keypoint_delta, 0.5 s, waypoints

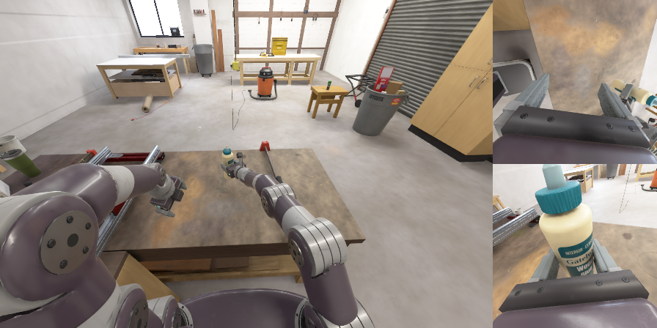R -101 602 701, -53 30 79, 83 0 56, 61. L -256 495 372, -7 92 38, 25 -35 90, 94. Camera 773, 0 65 76, 100 0 0

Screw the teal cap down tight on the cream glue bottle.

R535487566534497534528498503 L500500500500500500500500500
